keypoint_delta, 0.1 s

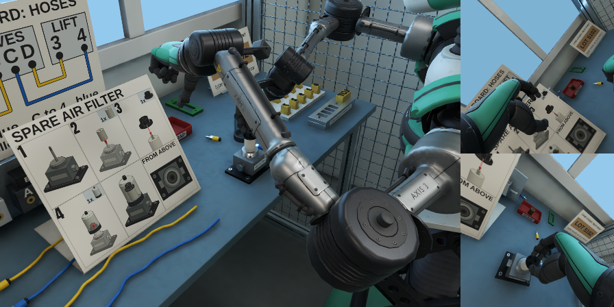R 43 508 845, -2 100 0, -66 -1 75, 15, tips 15 31 124, 24 62 125, 6 60 125, -10 43 56, -22 42 51. L -112 336 717, -32 90 29, 39 40 -83, 50, tips 15 -14 125, 23 -79 126, 6 -79 125, -10 -40 66, -21 -39 59. Base. Camera 627, -1 56 83, 100 1 0

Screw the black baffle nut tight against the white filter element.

R500499499498500506500500495t500499500i499501500m501501500r500499500l501500500 L500500500498499503502502496t500500500i500500500m500501500r500500500l500500500 B500500500
